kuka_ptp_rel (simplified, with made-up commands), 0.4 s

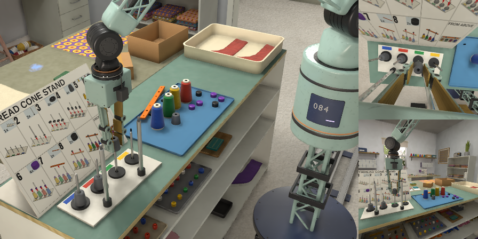R joints 36 53 86 0 41 -123, 747 -521 143, 0 0 -100, -100 4 0, 36. Torso joints 277. Base. Camera 1592 202 931, -73 -42 -54, -50 87 1

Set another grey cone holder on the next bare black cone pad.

PTP_REL {A1 -0.01, A2 3.74, A3 0.05, A4 -0.03, A5 -3.80, A6 0.04}
GRIP(31.6)
